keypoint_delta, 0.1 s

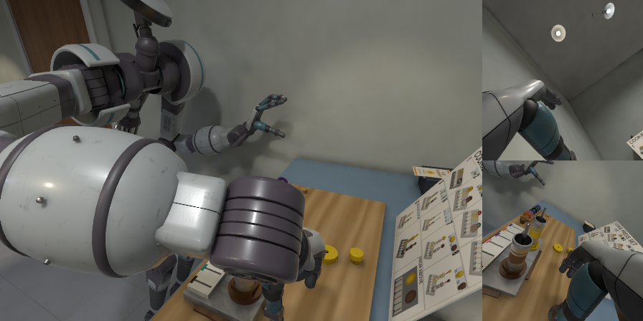R 62 386 323, 0 100 3, 61 -2 79, 71, tips 22 12 153, 34 104 155, 9 103 155. L 144 295 1070, 87 2 -50, 3 100 8, 119, tips 21 14 152, 30 -130 154, 6 -130 154. Base. Camera 543, -2 40 92, 100 5 0

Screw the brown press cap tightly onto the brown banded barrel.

R524532470512498492481502498t500505500i500496500m500497500 L500500500500500500500500500t500500500i500500500m500500500 B500500500
